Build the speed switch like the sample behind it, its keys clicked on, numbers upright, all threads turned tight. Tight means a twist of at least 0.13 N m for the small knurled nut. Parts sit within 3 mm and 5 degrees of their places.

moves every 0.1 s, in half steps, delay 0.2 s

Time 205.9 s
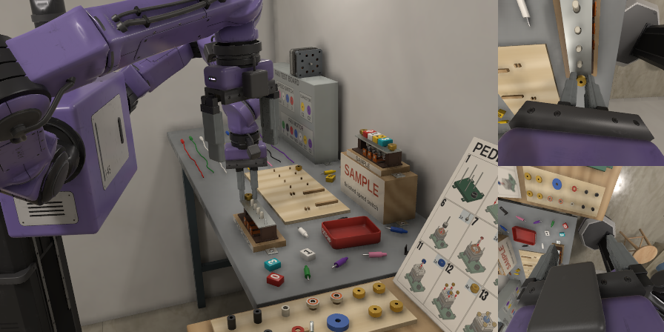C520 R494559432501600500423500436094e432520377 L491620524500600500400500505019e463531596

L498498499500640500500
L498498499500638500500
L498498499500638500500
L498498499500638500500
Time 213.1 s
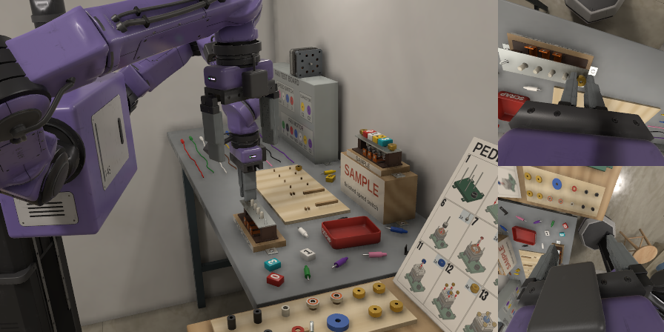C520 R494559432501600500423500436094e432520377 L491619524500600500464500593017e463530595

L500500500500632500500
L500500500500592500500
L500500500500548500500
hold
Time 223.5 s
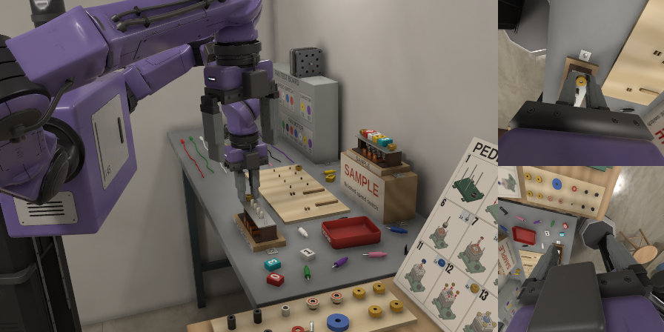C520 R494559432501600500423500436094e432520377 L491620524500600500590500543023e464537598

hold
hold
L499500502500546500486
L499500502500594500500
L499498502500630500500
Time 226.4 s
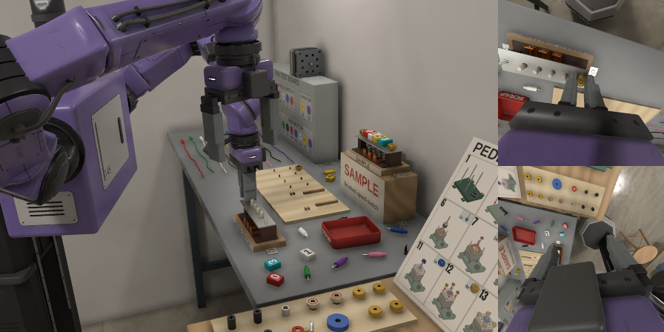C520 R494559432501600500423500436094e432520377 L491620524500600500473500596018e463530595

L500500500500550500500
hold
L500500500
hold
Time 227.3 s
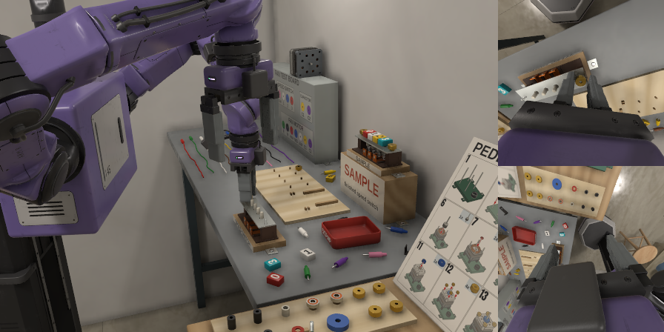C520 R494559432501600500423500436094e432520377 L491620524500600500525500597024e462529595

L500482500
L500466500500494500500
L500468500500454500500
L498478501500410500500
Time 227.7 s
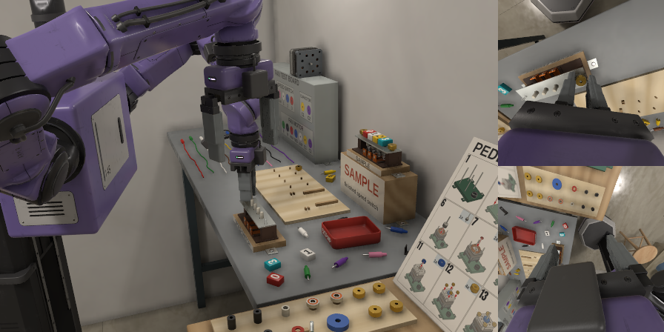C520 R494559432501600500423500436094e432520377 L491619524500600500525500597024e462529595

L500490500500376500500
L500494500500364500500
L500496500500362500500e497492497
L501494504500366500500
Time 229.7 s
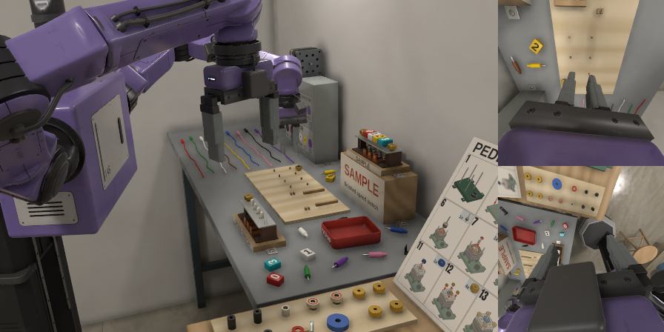C520 R493559432501600500423500436094e432520377 L521613585500600499401499485024e445536614

L513542526
hold
L501504502
hold
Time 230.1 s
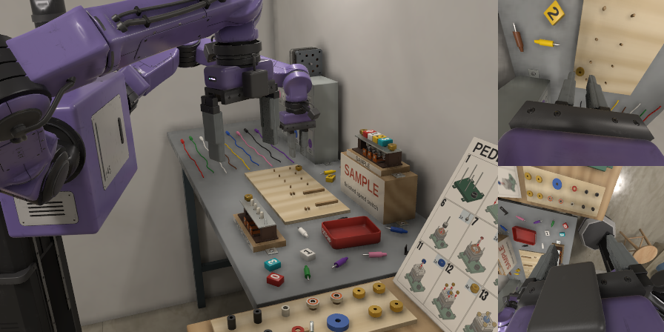C520 R494559432501600500423500436094e432520377 L527621597500600500404499471024e449540614

hold
hold
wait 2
L501518498500500500506
L501538498
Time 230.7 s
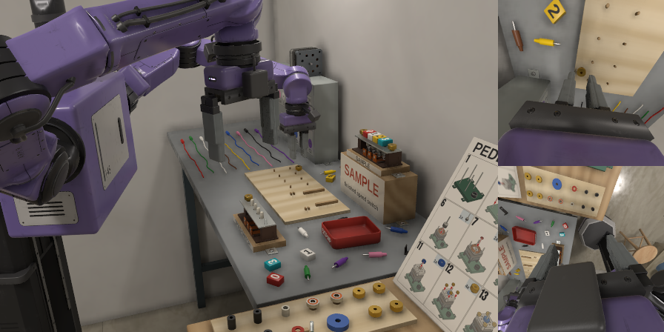C520 R494559432501600500423500436094e432520377 L527622598500600500404500471024e449541614

L501550498
L501544498
L501526498
hold
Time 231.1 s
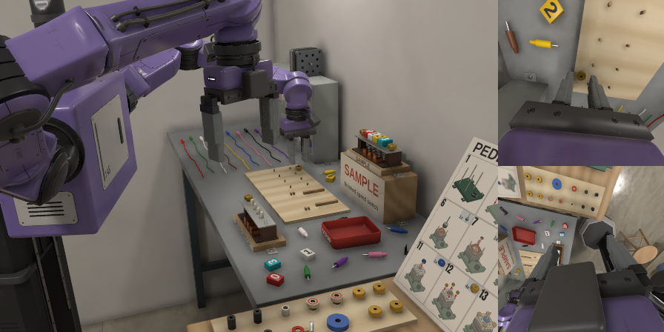C520 R494559432501600500423500436094e432520377 L527627597500600500404500471030e450542614

L500502500
L500500500
hold
L500500500500500500480
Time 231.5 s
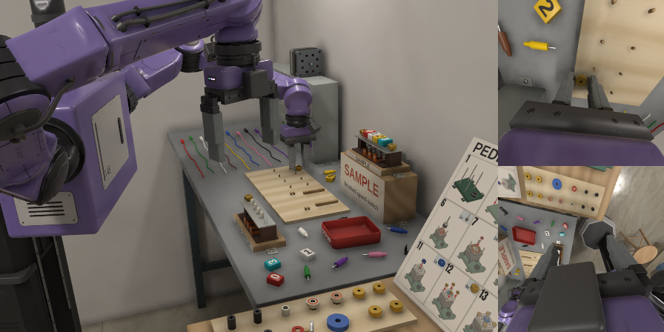C520 R493559432501600500423500436094e432520377 L527630597500600500404500471030e451544613

hold
hold
hold
L500498500
L500486500
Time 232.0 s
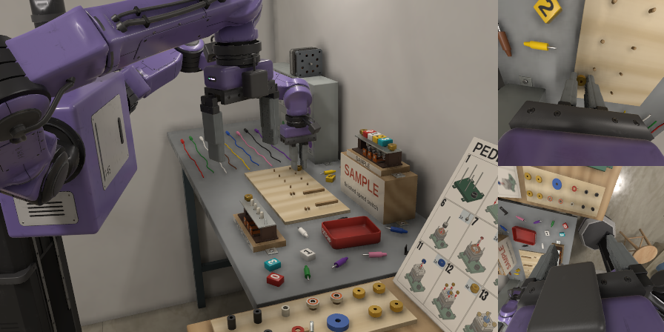C520 R494559432501600500423500436094e432520377 L527630597500600500404500471018e451544613

L501468498500498500500
L497434487500496500500
L491408471500490500500
L483402439500480500500
L473418410499470502500
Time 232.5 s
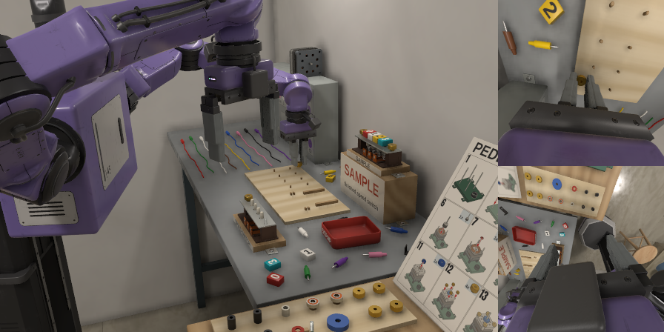C520 R494559432501600500423500436094e432520377 L527626597500600500404500470018e450542614

L468448383499464502500
L465472370499460502500
L465490364500458500500
L465496364500456500500
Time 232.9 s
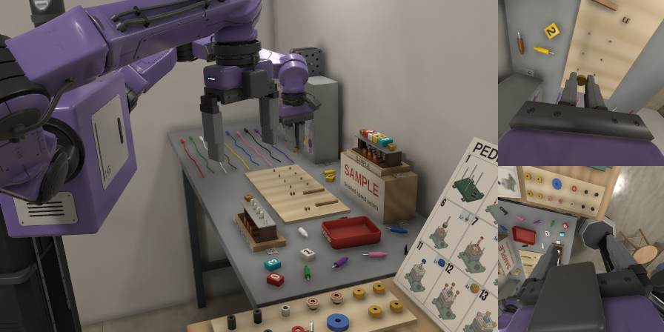C520 R493559432501600500423500436094e432520377 L524611583500600500410500456018e447535613

L463500363498456499500
L463500363498456499500
L463500361498456499500
L463500361498456499500
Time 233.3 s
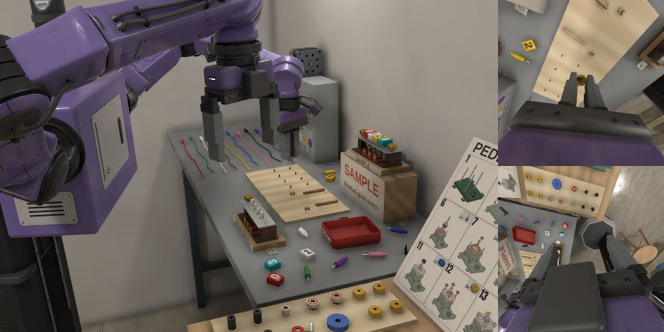C520 R494559432501600500423500436094e432520377 L518609560500600501424501435018e452531607

L463500361498456501500
L465500364498456501500
L463500363498456501500
L463500361498456499500
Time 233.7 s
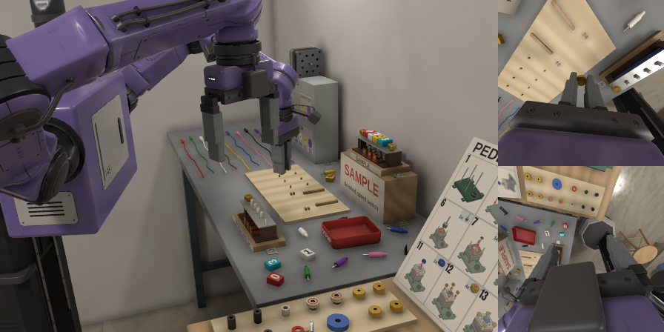C520 R494559432501600500423500436094e432520377 L511609536500600501444501417018e460528597

L463502361498456499500
L465506364498456499500
L468516375498460499500
L473524395498466499500
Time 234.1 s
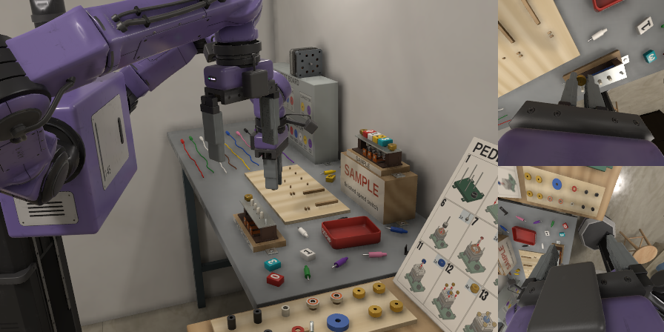C520 R494559432501600500423500436094e432520377 L506609515500600501465501406018e468527582

L484526431
L492522467498490499500
L500512492
hold
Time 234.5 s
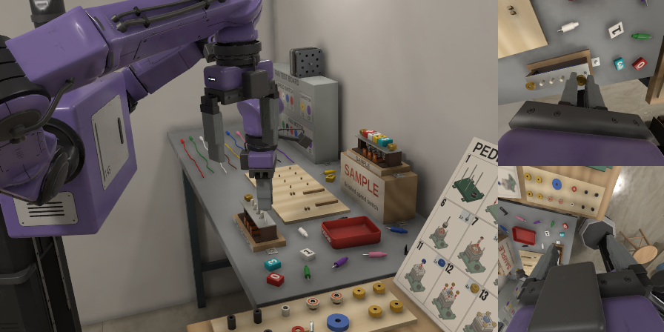C520 R494559432501600500423500436094e432520377 L500613493500600501488501401018e474529567

hold
hold
hold
hold
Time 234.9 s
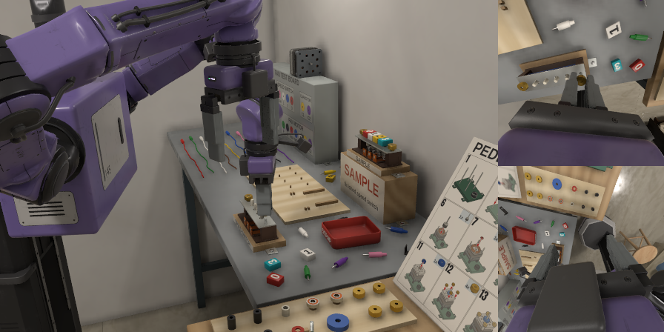C520 R494559432501600500423500436094e432520377 L500614492500600500490500401018e474530567

hold
hold
L500500500
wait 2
L500504500
L500508500
L500512500
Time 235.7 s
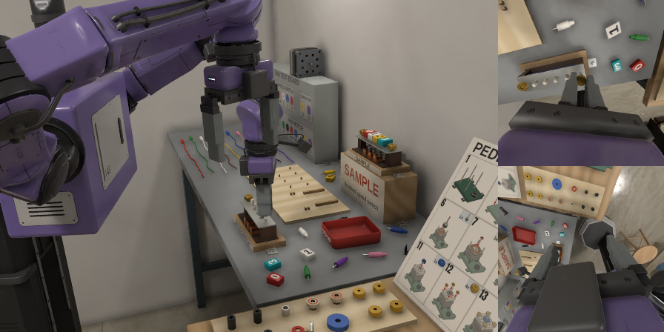C520 R494559432501600500423500436094e432520377 L500614492500600500490500401018e474530567

L500512500
L500516500e502502494
L500518500
L499514502
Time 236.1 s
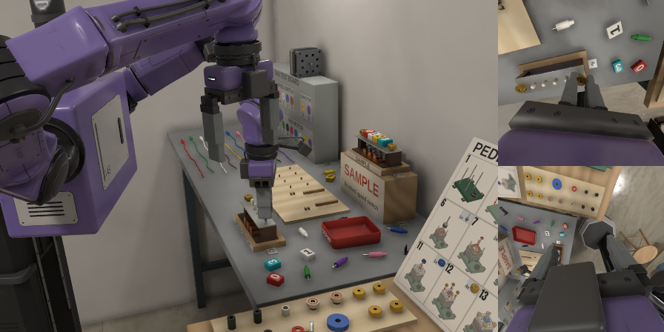C520 R494559432501600500423500436094e432520377 L500616492500600500490500401018e475530566

hold
hold
hold
L499502502500546500500
L499502502500594500500
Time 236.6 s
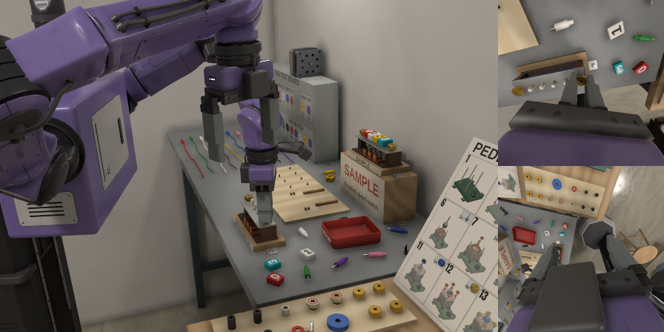C520 R494559432501600500423500436094e432520377 L500619492500600500490500401018e475531566

L499502502500630500500
L499502502500638500500
L499502502502638501500
L499502502502638501500
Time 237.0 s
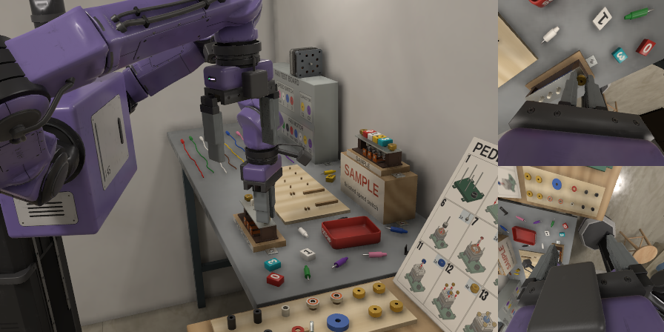C520 R494559432501600500423500436094e432520377 L500619492500600500449500414018e475531566

L499502502500638500500
L499502502500638500500
L499502502500638500500
L499502502500640500500e499496498
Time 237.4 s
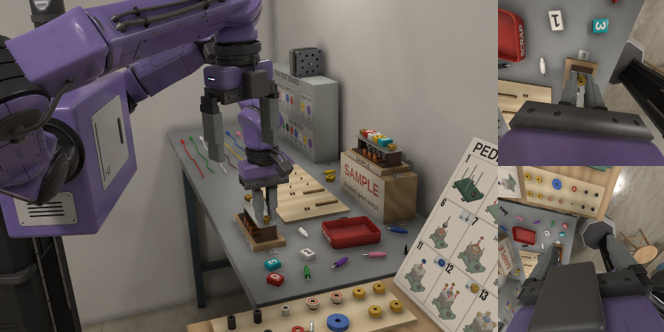C520 R493559432501600500423500436094e432520377 L500619492500600500402500480018e476532566

L499502502500640500500
L499502502501640498500
L499502502501638498500
L499502502500638500500
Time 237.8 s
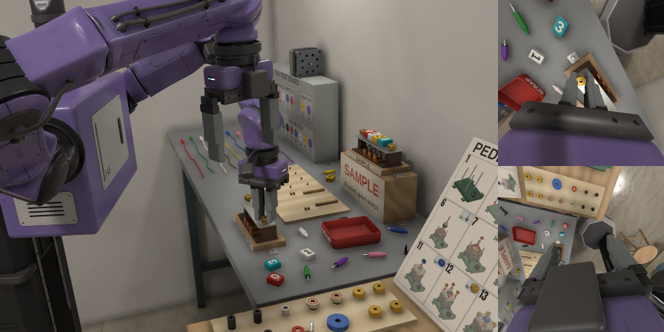C520 R494559432501600500423500436094e432520377 L500619492500600499419500559018e475532566

L499502502502638501500
L499502502502638501500
L499502502501640498500
L499502502500632500500
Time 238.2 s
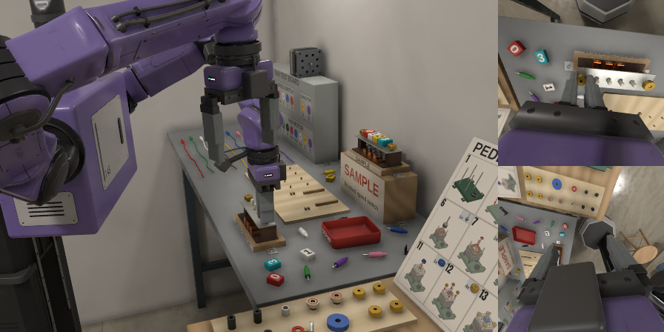C520 R494559432501600500423500436094e432520377 L500619492500600499490501599018e476533567

L499502502500594500500
hold
hold
hold
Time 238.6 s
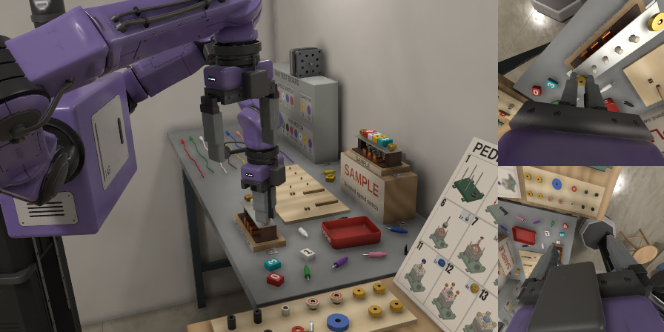C520 R494559432501600500423500436094e432520377 L500619492500600499562500579018e476533567

hold
L499502502500454500510
L499502502500408500505
L500502500500370500500e498494493
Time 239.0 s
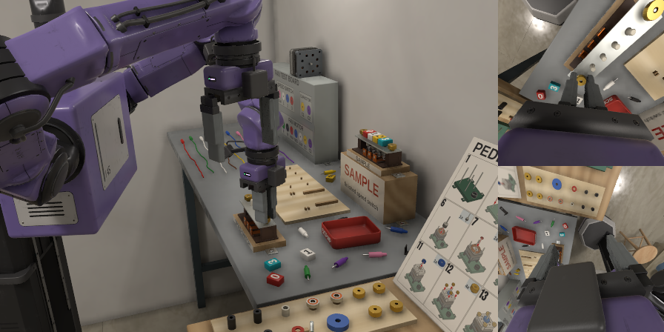C520 R494559432501600500423500436094e432520377 L500619492500600499566500575018e476533567

L501502498500362500500
L501500498500360500500
L500498500500362500500
L499498502500362500500
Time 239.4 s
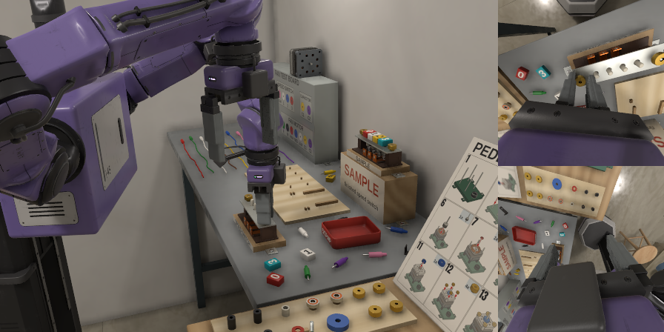C520 R494559432501600500423500436094e432521378 L500619492500600500520500598023e476533566

L499500502500362500500
L500500500500360500500
L501500498498360499500
L501500498498362499500
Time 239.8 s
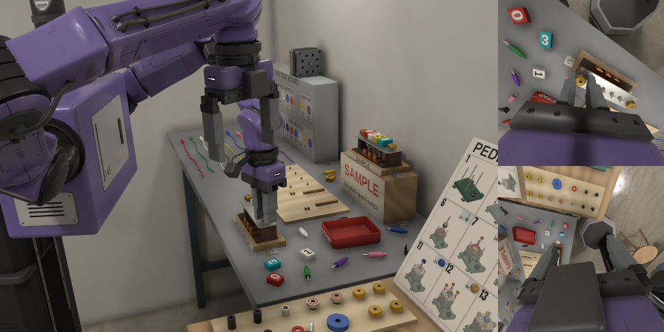C520 R494559432501600500423500436094e432521378 L500619492500600500432500574023e476532566

L500500500498362499500e498494499
L499500502499362502500
L499500502500360500500
L500500500500360500500
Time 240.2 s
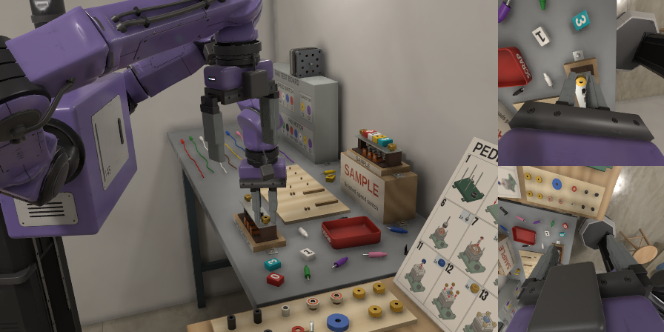C520 R494559432501600500423500436094e432520377 L500619492500600500400500499023e476533566

L500500500500360500500
L500500500500362500500
L500500500500362500500
L498500499500362500500e497492497
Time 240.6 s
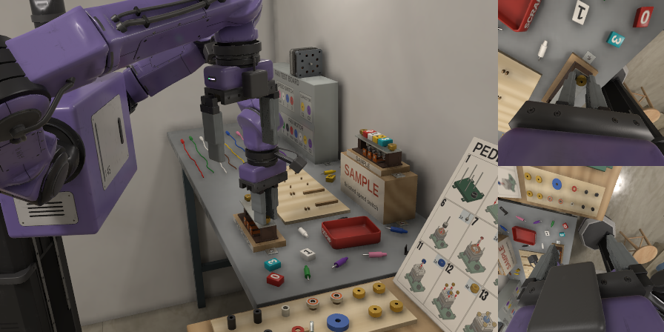C520 R494559432501600500423500436094e432520377 L500619492500600500434500425023e475532566

L498500499500360500500
L498500499500360500500
L500500500500362500500
L500500500500362500500
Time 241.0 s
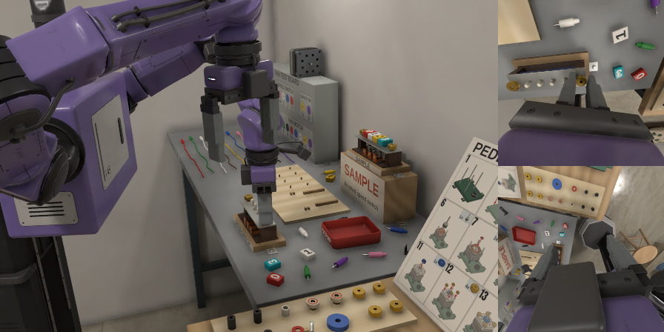C520 R494559432501600500423500436094e432520377 L500619492500600500511500401023e475531565

L500500500500362500500
L500500500500362500500
L500498500498362499500e497492497
L500498500498360499500
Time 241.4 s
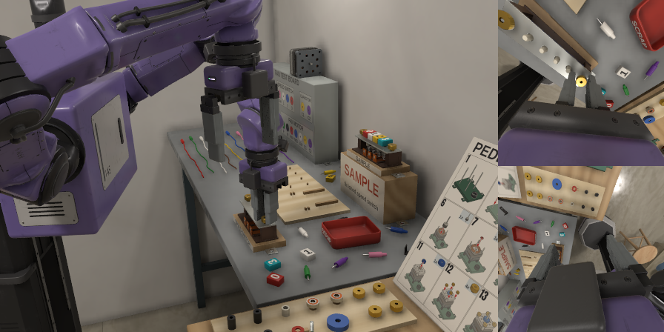C520 R494559432501600500423500436094e432520377 L500619492500600500581500442023e475531565

L499500502500368500500
L499500502499406502500
hold
L500500500
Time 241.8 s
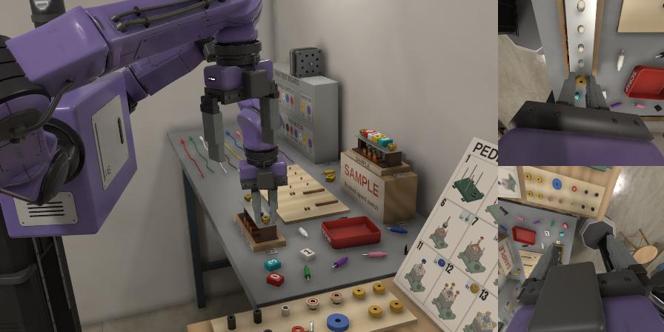C520 R494559432501600500423500436094e432520377 L500619492501600500599500511023e475530565

hold
hold
L500500500501546498486
L500500500501592498500
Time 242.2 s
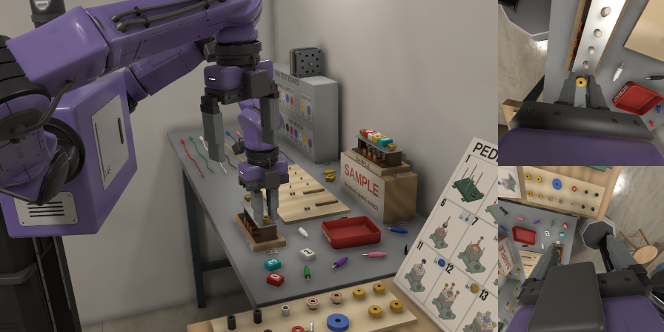C520 R494559432501600500423500436094e432520377 L500619492500600500592500540023e475530565

L500500500500630500500
L500500500500638500500
L500500500500640500500
L498500499501638498500
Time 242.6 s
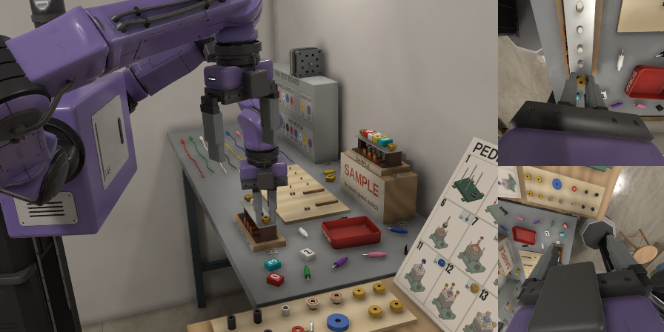C520 R494559432501600500423500436094e432520377 L500619492500600500600500499019e475530565

L498500499501638498500e499498498
L498500499501638498500
L498500499500640500500
L498500499500640500500
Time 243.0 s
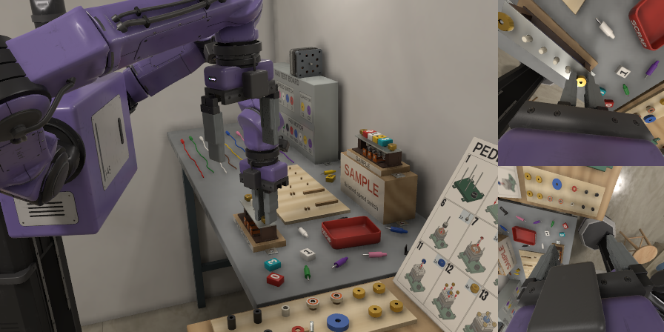C520 R494559432501600500423500436094e432520377 L500619492500600500574500432019e475531565

L498500501500640500500
L498500501500640500500
L498500501500638500500
L498500501500638500500
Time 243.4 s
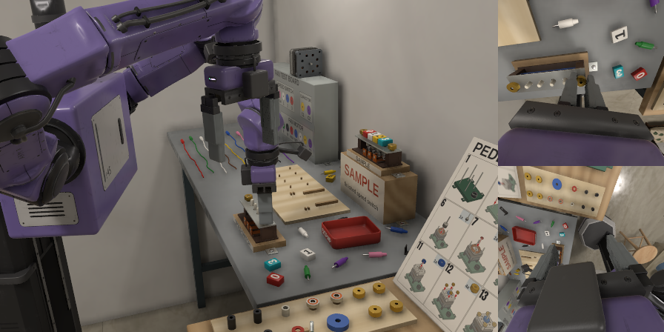C520 R494559432501600500423500436094e432521377 L501619492500600500499500400019e475532566

L498500501500638500500
L498500501500640500500
L498500501500638500500e499496498
L499500502500638500500
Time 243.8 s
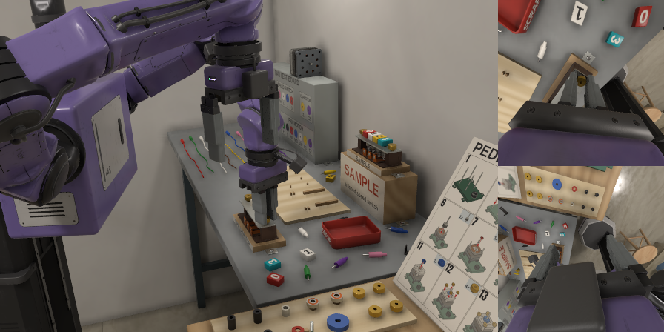C520 R494559432501600500423500436094e432521377 L500619492500600500419500442019e476533566

L499500502501638498500
L499500502501640498500
L499500502501640498500
L499500502500640500500
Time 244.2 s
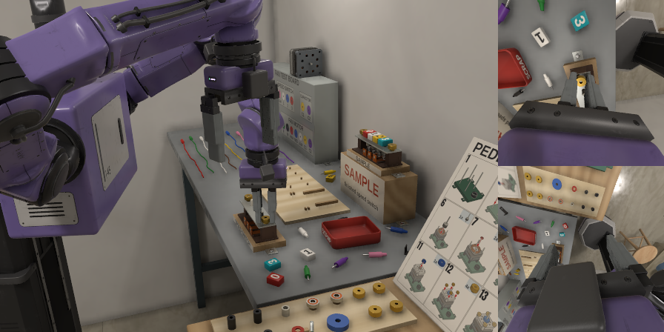C520 R494559432501600500423500436094e432521377 L500619492500600500401500511019e476532566

L499500502500638500500
L499500502500638500500
L499500502501638498500
L499500502501640498500
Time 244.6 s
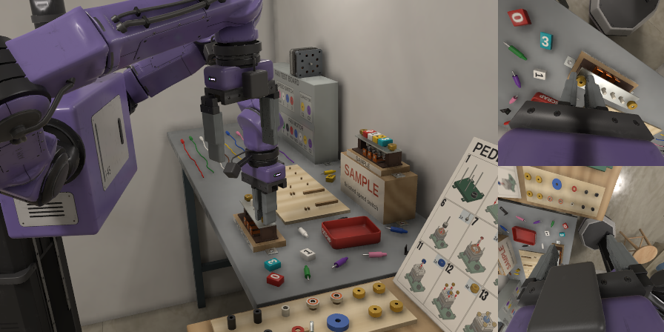C520 R494559432501600500423500436094e432521377 L500619492500600500450500587019e476533566

L500500500501640498500
L500500500500632500500
L500500500500592500500
L500500500500548500500
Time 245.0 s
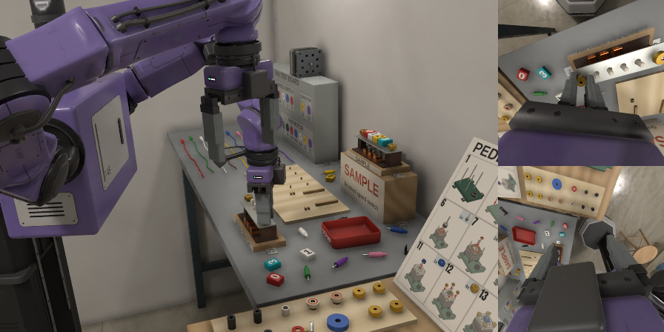C520 R494559432501600500423500436094e432521377 L500619492500600500531500595019e476533567

hold
hold
hold
L500500500500452500510e497492495
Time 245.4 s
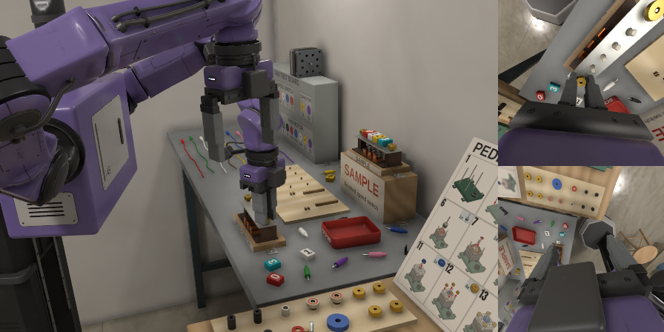C520 R494559432501600500423500436094e432521378 L500619492500600500567500575019e476534567

L500500500500406500504
L500500500500370500500
L500498500500364500500
L499498502500362500500
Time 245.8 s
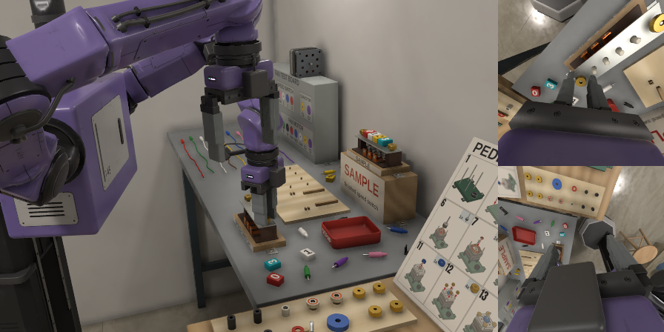C520 R494559432501600500423500436094e432521378 L500619492500600500556500583026e476533566

L500498500500362500500
L500500500500360500500
L500500500500360500500
L500500500498360499500
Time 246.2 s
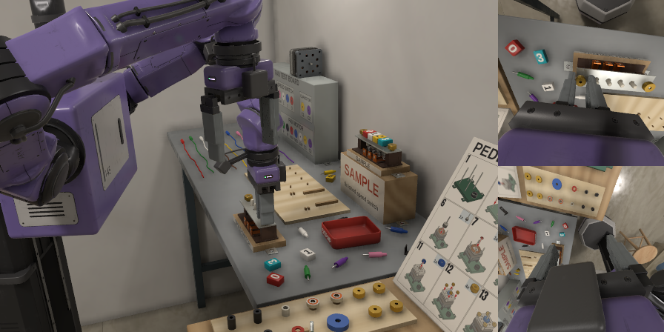C520 R494559432501600500423500436094e432521378 L500619492500600500468500595023e476533566

L500500500498362499500e498494499
L500500500498362499500
L500500500499362502500
L500500500499360502500
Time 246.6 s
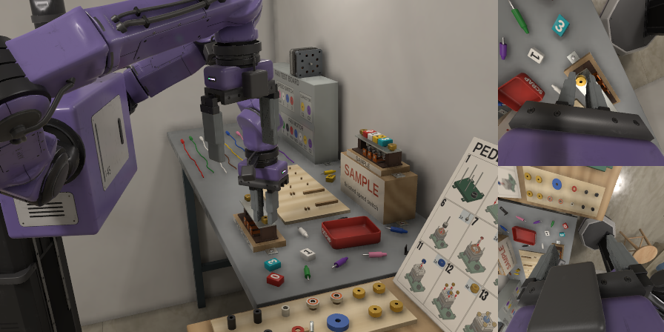C520 R494559432501600500423500436094e432521378 L500619492500600500408500540023e476533566

L500500500500360500500
L499500502500362500500
L499500502500362500500
L499500502500362500500
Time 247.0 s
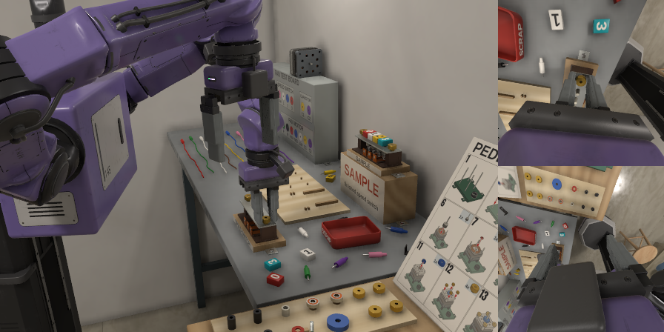C520 R494559432501600500423500436094e432520377 L500619492500600500405500468023e476532566

L500500500500360500500e497492495
L500500500500360500500
L500500500500362500500
L498500499500362500500
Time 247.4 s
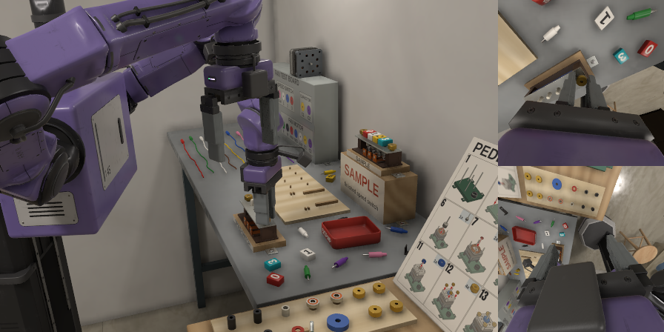C520 R494559432501600500423500436094e432520377 L500619492500600500470500405023e476532566

L498500499500362500500
L500500500500360500500
L500500500500362500500
L500498500500362500500
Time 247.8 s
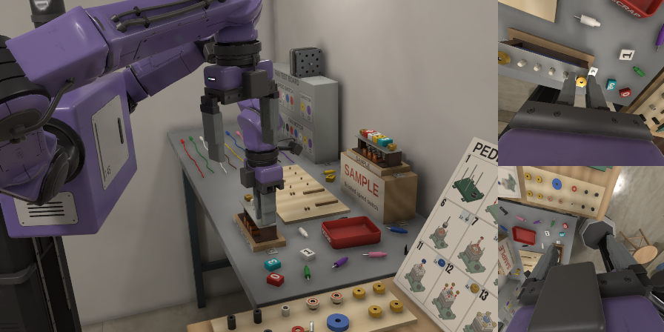C520 R494559432501600500423500436094e432520377 L500619492500600500550500414023e475531565

L500498500500362500500e497492495
L500500500500360500500
L500500500500368500500
L500500500500406500500
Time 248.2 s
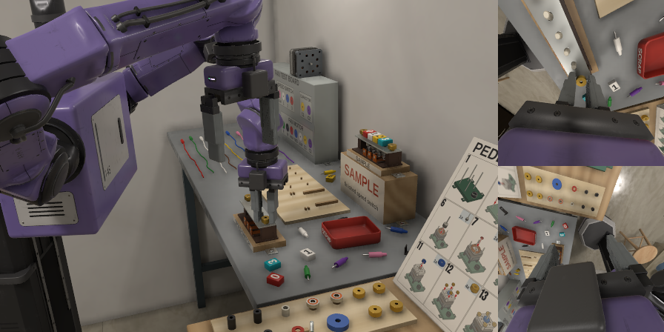C520 R494559432501600500423500436094e432520377 L500619492500600500598500479023e475531565

hold
hold
hold
hold
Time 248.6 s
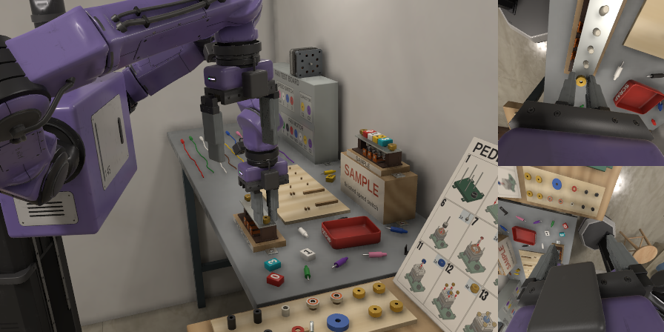C520 R494559432501600500423500436094e432520377 L500619492500600500592500540023e475530564

L498500499498546499486
L498500501500592500500
L498500501500630500500
L498500501500638500500
